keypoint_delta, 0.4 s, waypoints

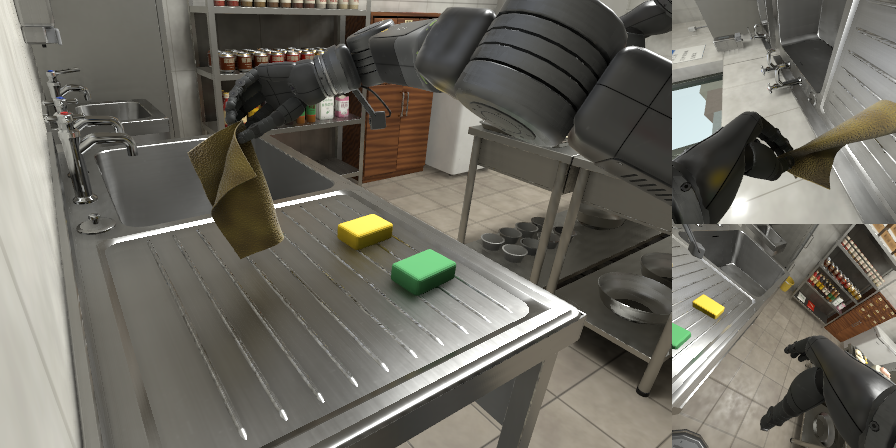R 405 114 689, 0 100 0, -53 0 85, 96, tips 15 -12 123, 21 106 124, 4 106 125, -13 107 122, -28 104 102. L -132 165 628, -67 50 -54, 63 0 -78, 1, tips 15 -37 125, 21 -53 126, 4 -54 125, -13 -48 121, -27 -50 109. Camera 1281, 1 44 90, 100 -2 0

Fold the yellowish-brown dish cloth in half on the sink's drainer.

R500500500500500500500500500 L500500500497500503503500496t500498500i500500499m500500500r500500500l500500500
